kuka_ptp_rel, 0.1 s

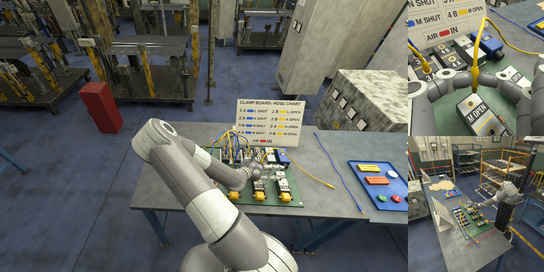R joints -35 67 -44 136 52 -45 139, 504 -285 133, 46 -78 -41, -84 -54 9, 5, tips 0 -17 156, 30 102 174, 0 11 159, -30 107 171. Torso joints 893. Base. Head -13 45. Camera 20 139 904, 69 -16 -71, -22 -97 0

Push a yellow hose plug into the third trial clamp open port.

PTP_REL {A1 0.09, A2 1.63, A3 0.74, A4 -0.69, A5 1.01, A6 -0.89, A7 0.97}
GRIP(0.0)
